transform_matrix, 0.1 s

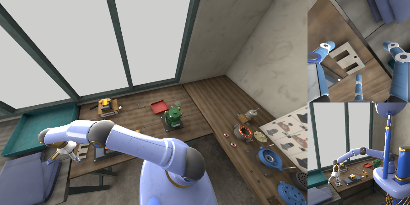R 234 629 30, -1 10 -99, 85 53 4, 127, tips 0 -71 146, 62 36 146, -62 36 147. Base. Camera 15 143 755, 61 -7 -79, -11 -99 0
matrix: -0.528 0.849 -0.013 0.234 0.844 0.527 0.104 0.629 0.095 0.043 -0.995 0.030; gripper: 0.127; thumb: 0.000 -0.071 0.146; index: 0.062 0.036 0.146; middle: -0.062 0.036 0.147
base: 0.000 0.000 0.000

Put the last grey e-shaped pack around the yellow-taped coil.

matrix: -0.528 0.849 -0.012 0.234 0.844 0.526 0.105 0.629 0.096 0.045 -0.994 0.017; gripper: 0.109; thumb: 0.000 -0.062 0.146; index: 0.052 0.030 0.146; middle: -0.053 0.031 0.147
